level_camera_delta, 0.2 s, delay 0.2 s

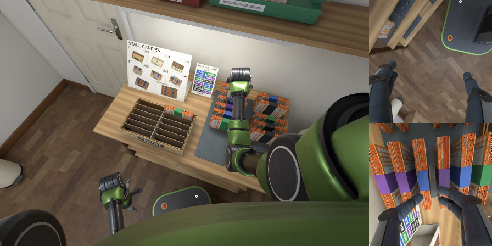R 258 744 563, -1 100 -1, -33 -1 -94, 30, tips 0 -24 146, 12 23 146, -12 23 147. L -278 918 59, -6 98 16, 35 17 -92, 126, tips 0 75 145, 12 -74 147, -12 -74 147. Base. Head -15 62. Camera 904, 0 89 47, 100 0 0

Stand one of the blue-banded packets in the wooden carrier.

R525510506501500499501t500500500i500499500m500500500 L500500500500500500500 B500500500
